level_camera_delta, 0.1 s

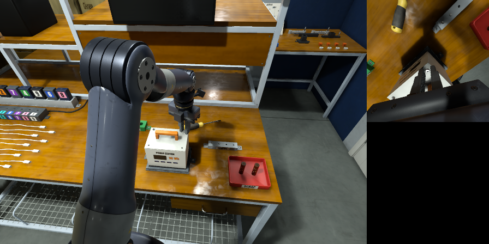R -9 561 555, 0 100 -2, 84 -1 -54, 15. Base. Camera 710, -2 68 73, 100 3 0

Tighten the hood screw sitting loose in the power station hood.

R501500500501500501485 B500500500
